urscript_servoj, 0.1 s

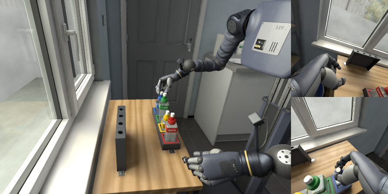R joints -20 35 -5 127 4 -57 95, 447 -279 155, 45 46 -77, 65 -76 -8, 15, tips 15 29 124, 24 56 126, 6 63 125, -10 42 56, -22 42 51. L joints 39 66 -74 100 7 -1 125, 532 223 178, 16 -80 -57, -98 -19 0, 16, tips 15 -25 124, 15 -69 125, 6 -43 74, -10 -40 66, -22 -39 60. Torso joints 777. Camera 776 546 556, -25 -86 -44, -97 26 3
servoj([-0.3523, 0.6072, -0.0869, 2.2079, 0.0626, -0.9902, 1.6516]) # right
rq_move(215) # right
set_thumb([0.015, 0.029, 0.124]) # right
set_index([0.024, 0.056, 0.126]) # right
set_middle([0.006, 0.063, 0.125]) # right
set_ring([-0.010, 0.042, 0.056]) # right
set_little([-0.022, 0.042, 0.051]) # right
servoj([0.6827, 1.1575, -1.2934, 1.7506, 0.1183, -0.0234, 2.1741]) # left
rq_move(214) # left
set_thumb([0.015, -0.025, 0.124]) # left
set_index([0.015, -0.069, 0.125]) # left
set_middle([0.006, -0.043, 0.074]) # left
set_ring([-0.010, -0.040, 0.066]) # left
set_little([-0.022, -0.039, 0.060]) # left
set_torso([0.777])

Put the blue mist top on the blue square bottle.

servoj([-0.3675, 0.6310, -0.0700, 2.2235, 0.0865, -0.9849, 1.6459]) # right
rq_move(184) # right
set_thumb([0.015, 0.022, 0.124]) # right
set_index([0.024, 0.066, 0.126]) # right
set_middle([0.006, 0.071, 0.125]) # right
set_ring([-0.010, 0.041, 0.057]) # right
set_little([-0.021, 0.041, 0.051]) # right
rq_move(215) # left
set_index([0.015, -0.068, 0.125]) # left
set_little([-0.021, -0.039, 0.059]) # left
